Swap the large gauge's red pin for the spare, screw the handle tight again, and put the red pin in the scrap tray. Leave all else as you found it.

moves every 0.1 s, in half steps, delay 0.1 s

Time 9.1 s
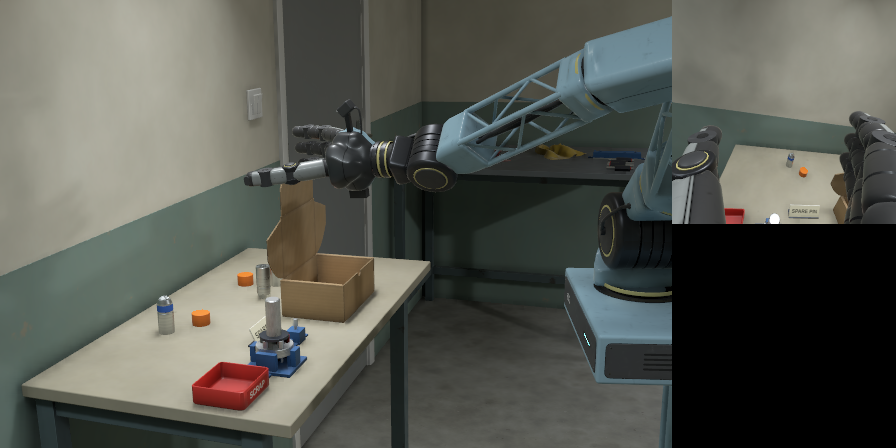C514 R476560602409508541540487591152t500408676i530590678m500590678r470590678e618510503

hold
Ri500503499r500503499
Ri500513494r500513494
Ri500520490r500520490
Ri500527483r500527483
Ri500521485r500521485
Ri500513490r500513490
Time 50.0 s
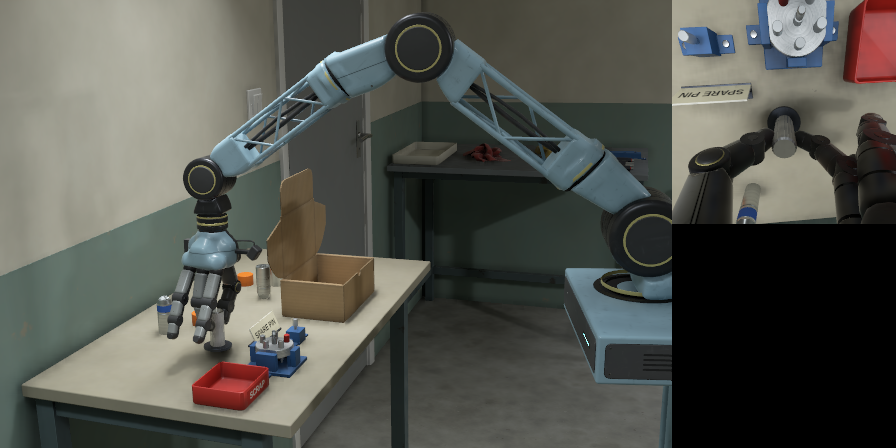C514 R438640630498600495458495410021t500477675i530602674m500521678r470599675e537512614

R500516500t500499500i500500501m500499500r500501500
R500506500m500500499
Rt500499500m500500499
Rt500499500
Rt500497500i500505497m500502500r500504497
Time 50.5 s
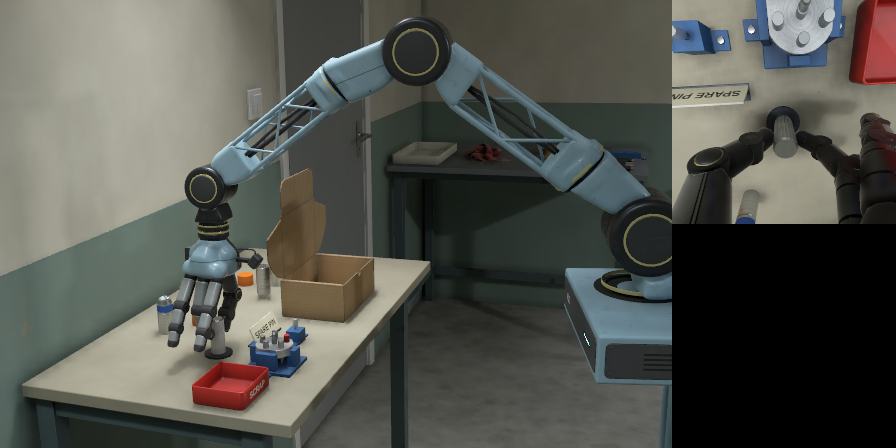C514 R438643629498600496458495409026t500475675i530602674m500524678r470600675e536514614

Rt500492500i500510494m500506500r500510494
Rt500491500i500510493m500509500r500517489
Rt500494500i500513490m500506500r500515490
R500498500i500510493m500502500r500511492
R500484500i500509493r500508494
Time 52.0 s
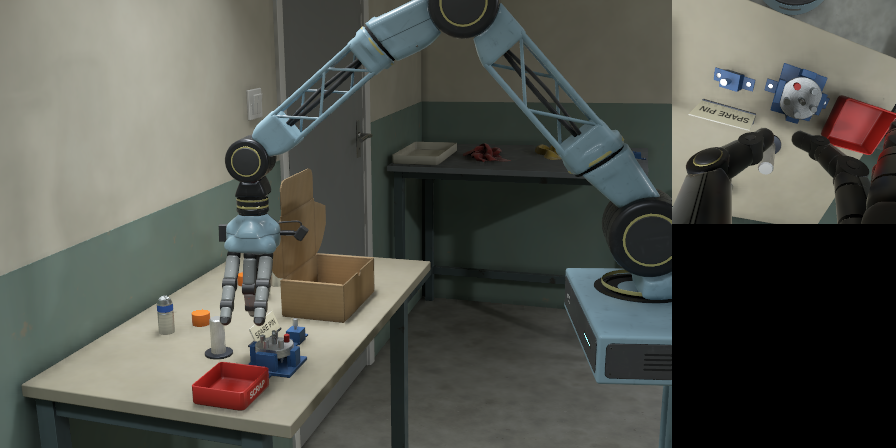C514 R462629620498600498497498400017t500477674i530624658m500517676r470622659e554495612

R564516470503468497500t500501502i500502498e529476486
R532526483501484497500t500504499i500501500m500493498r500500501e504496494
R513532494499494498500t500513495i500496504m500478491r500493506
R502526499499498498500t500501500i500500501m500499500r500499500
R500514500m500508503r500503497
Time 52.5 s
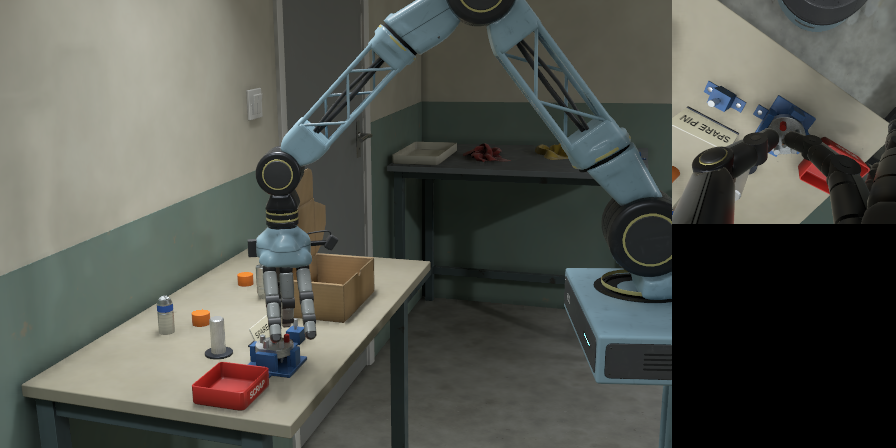C514 R473635614499600500518500402000t500484673i530623659m500506673r470619662e561489610

Rr500503497
Rr500503497
Ri500501499r500503497
Rr500507494
R500500500
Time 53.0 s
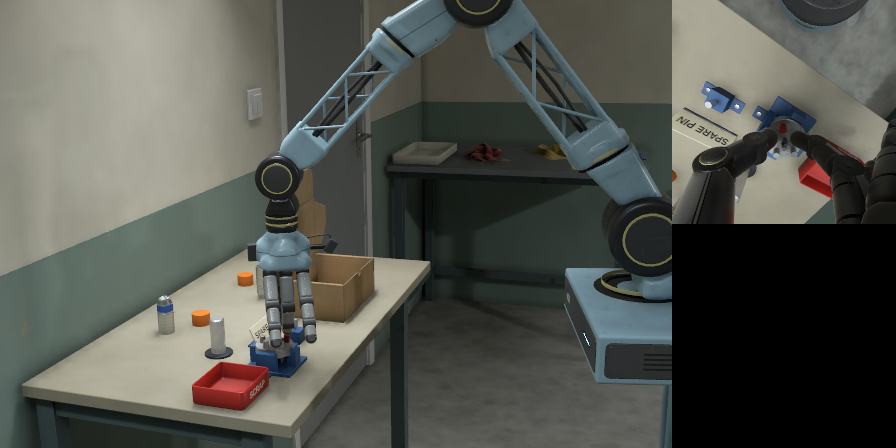C514 R473636614500600500518500402015t500480676i530623658m500518678r470617663e560490610

R500508500500494500500i500502498
R498516501500486500500r500504496
R498522501500486500500
R500524500500492500500r500503497
R502518499r500503497
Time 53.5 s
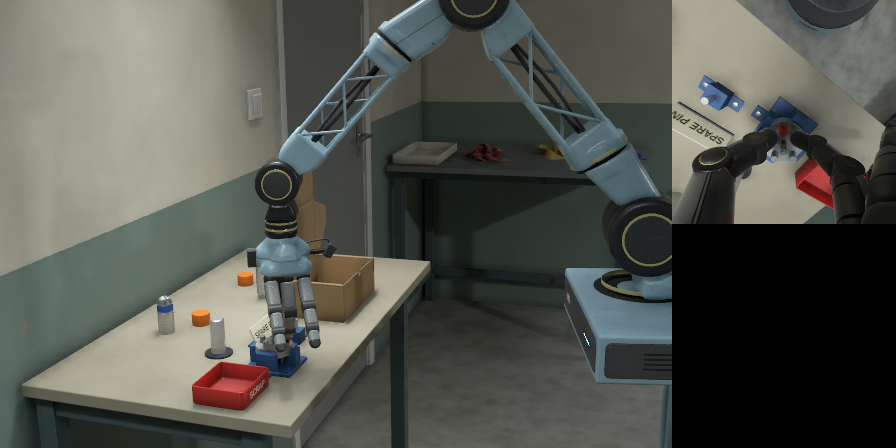C514 R473639614500600500526500403015t500480676i530623659m500518678r470621660e558492611

R500512500
hold
hold
Rt500501500i500502498m500499500
Rt500504500m500496500
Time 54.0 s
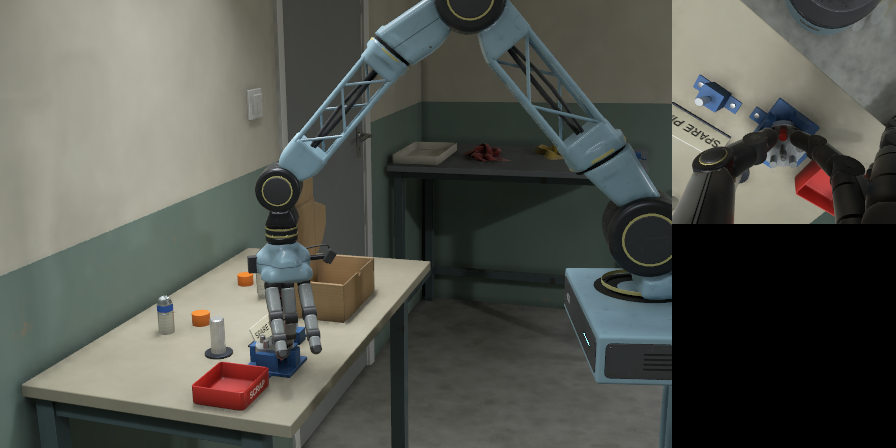C514 R473641614500600500526500403015t500480676i530623659m500518678r470621661e557493612

hold
Rt500504500m500496500
Rt500499500m500496500
Rt500501500m500497499
Rt500505498i500499500m500492497r500501499
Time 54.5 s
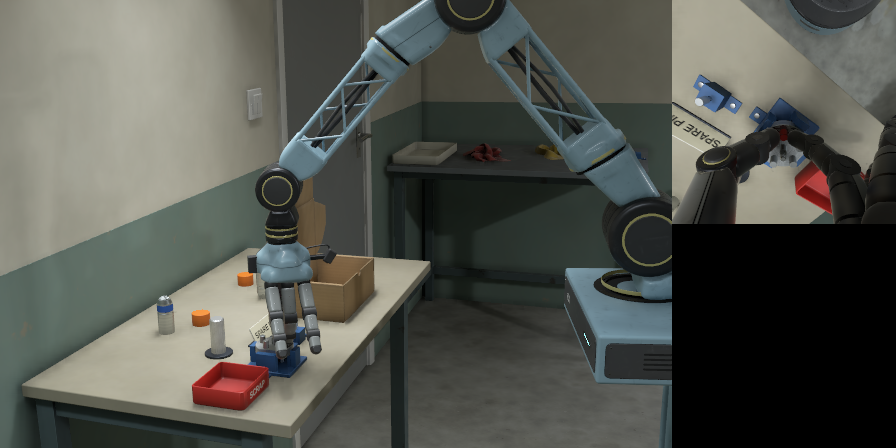C514 R473641614500600500526500403008t500482676i530622659m500514678r470621661e557493611

Rt500509496i500496504m500488494r500497503
Rt500510496i500493506m500488494r500493505
Rt500507498i500493505m500492497r500492506
Rt500504499i500494505m500496499r500493505
Rr500493505
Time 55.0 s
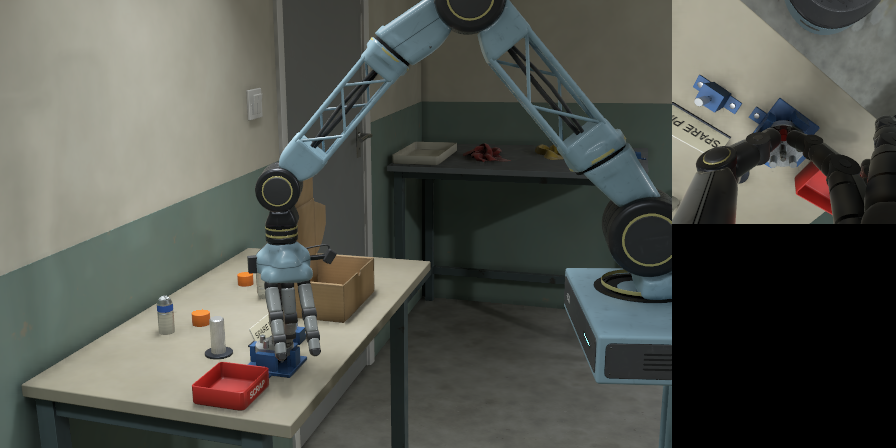C514 R473641614500600500526500403006t500484675i530613667m500513677r470613667e557493612

Ri500496502m500494498r500496502
Ri500498501
R500492500i500498501r500499500
R500482500i500496502r500496502
R500462500
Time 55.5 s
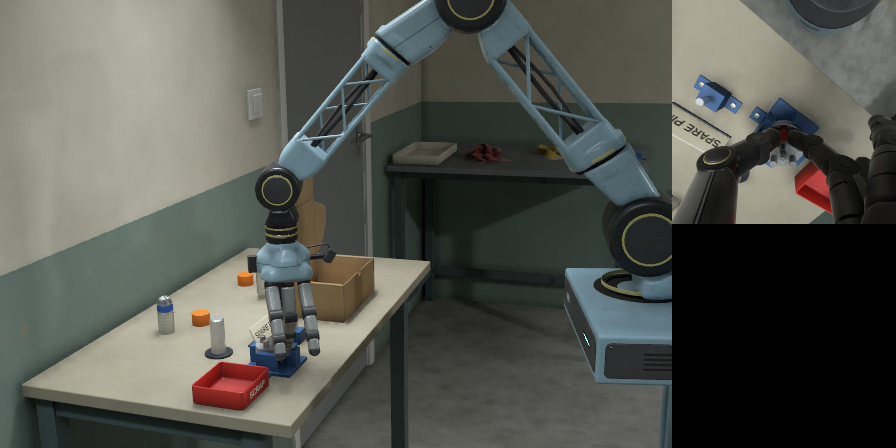C514 R473640614500600500526500403007t500484675i530608669m500514678r470607670e557493612

R500446500
R500432500498504501500i500497501r500498501
R497428497494512502500
R490442489487532504500
R483462480477556506500i500500501
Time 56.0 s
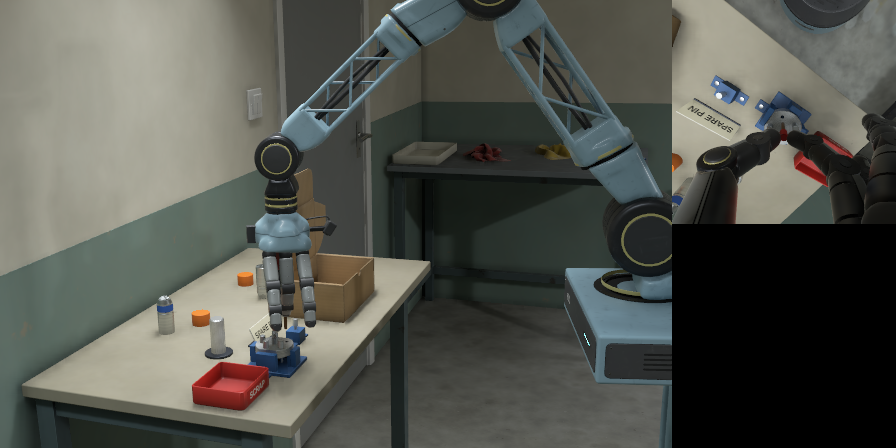C514 R473625614499600497520498402007t500484675i530602672m500514678r470603672e565487611

R479478475467572502500
R477480474460580501500t500505498i500497502m500492497r500497501
R476482472459582497500t500506498m500490496r500495502
R475486470458582493500t500507497i500497501m500489495r500495503
R475494470456580487500t500508497i500496502m500488495r500496502e493506517
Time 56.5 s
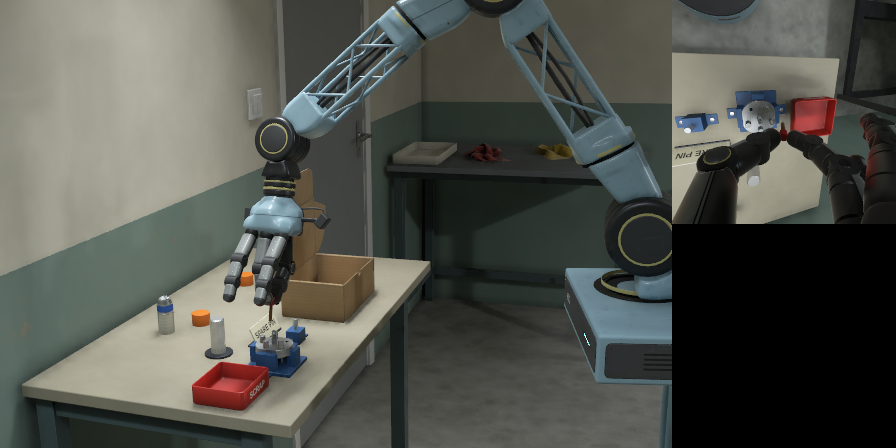C514 R467619606489595472457470415006t500484675i530600674m500513678r470599674e568486615

R477502470455580483500t500509497i500496502m500487495r500497502
R475512468455578477500i500496502
R474522466455578473500r500498501
R475534468455576466500m500486494
R477546468456574464500
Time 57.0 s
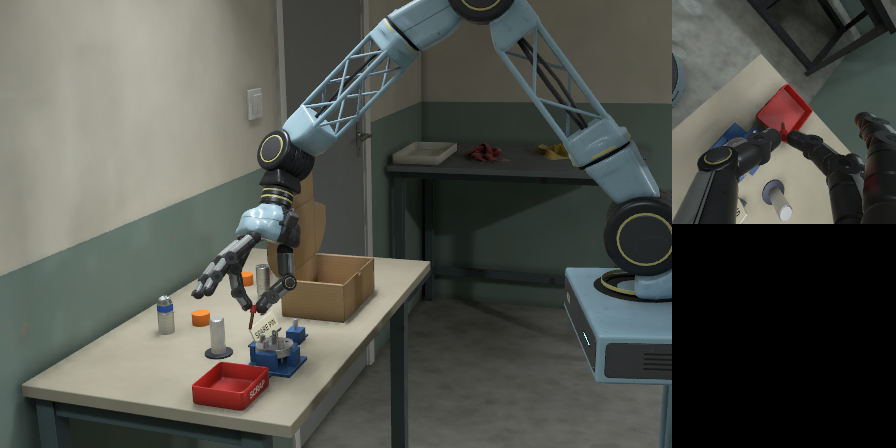C514 R460621598479584450410463477005t500485675i530596676m500513678r470595676e564489619

R475554468460570461500
R477556468462564462500
R481546475470548468500
R489532485480532479500
R496514493491516490500
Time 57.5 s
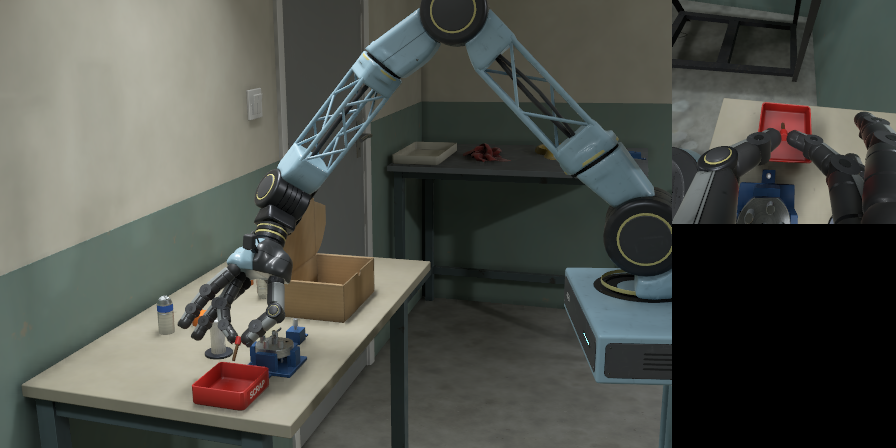C514 R455633590475574438406496534005t500484675i530595676m500513678r470595676e553498622

R501506496495506497500
Rt500507497i500499500m500488495
Rt500504498m500493497
R500500500t500503499i500502499m500494498r500502499
R496512499i500505498r500505498
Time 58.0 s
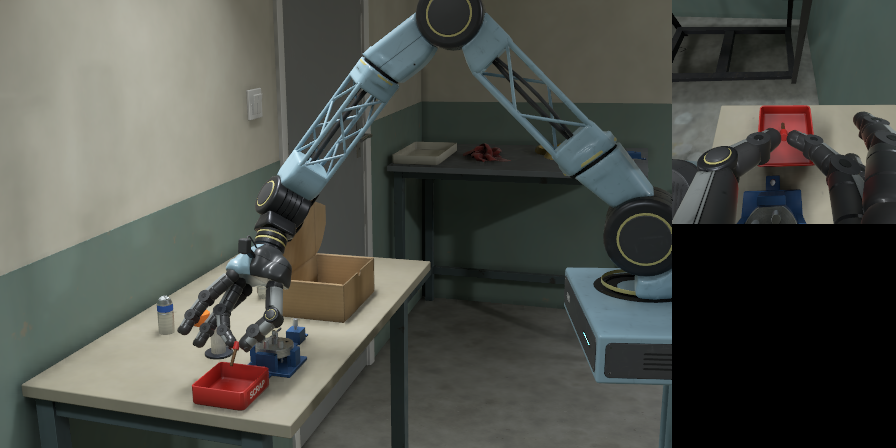C514 R455634589474573437408500538006t500484675i530594676m500514678r470595676e551500623

R489530499i500506497r500506497
R489548499i500505498
R494556500t500503499m500495498e470532506
R498546501t500501499i500499501m500498499r500499500e476524504
R499530498t500499500i500496502m500501500r500498501e486516502
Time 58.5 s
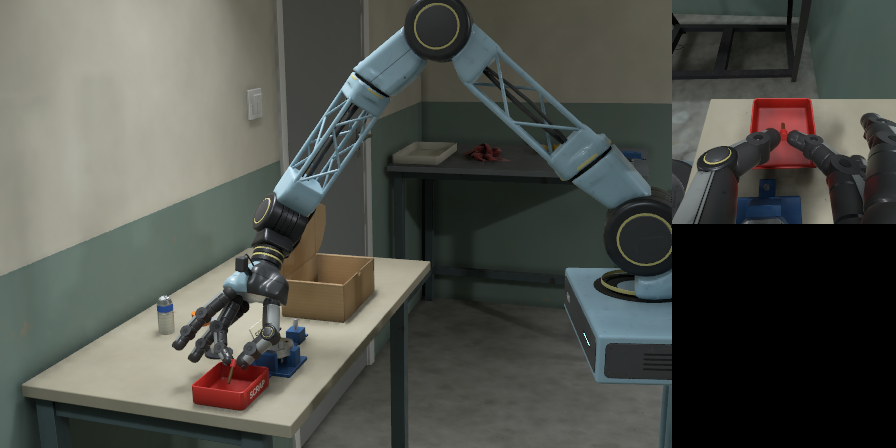C514 R453644589474573437408500538007t500484676i530602673m500514678r470600673e546505625

R500512500i500497501e495506504
Rt500499500m500501500r500499501e498502501
R500500500t500499500m500501500
Rt500497500m500503500
Rt500494500i500508496m500506500r500507496
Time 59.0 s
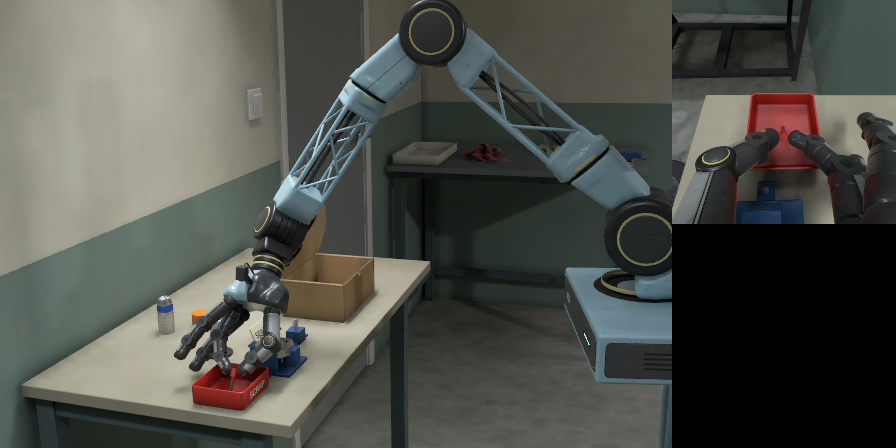C514 R453646589474573437408500538011t500482676i530598675m500516678r470599675e544507625

Rt500494500i500516491m500506500r500516490
Ri500516490r500516490
Ri500515490r500515490
Ri500512491r500511492
Ri500508493r500508493
